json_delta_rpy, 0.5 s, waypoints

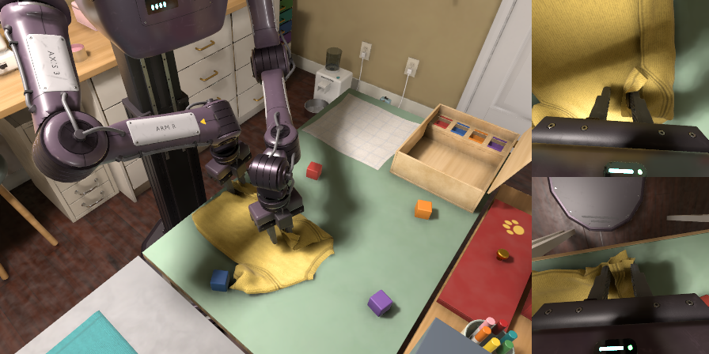R 248 24 22, -2 17 -99, -13 98 17, 30. L 446 8 22, 9 9 -99, 23 97 11, 30. Base. Camera 832 -352 759, -54 44 -72, 64 77 -1

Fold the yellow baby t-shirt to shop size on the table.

{"right": {"position": {"x": 4.8, "y": -34.7, "z": 5.8}, "rotation": {"roll": -9.7, "pitch": -1.5, "yaw": 0.1}}, "left": {"position": {"x": -8.2, "y": -34.9, "z": 5.8}, "rotation": {"roll": -6.0, "pitch": 1.2, "yaw": -0.5}, "grip": 0.30}, "base": {"forward": 0.0, "left": 0.1, "turn_left": 0.0}}
